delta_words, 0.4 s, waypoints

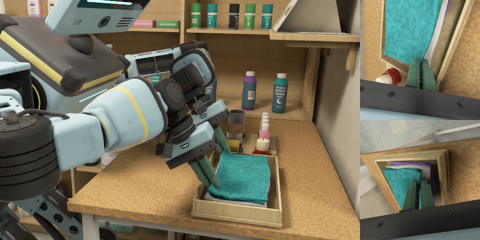R 74 336 695, 52 85 -4, -83 52 18, 6. L 123 335 893, 50 84 -21, -83 53 19, 4. Base. Camera 397, 0 27 96, 100 -2 0

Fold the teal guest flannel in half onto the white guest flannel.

R left 2 up 4 open 13 L left 2 up 4 away 1 open 15
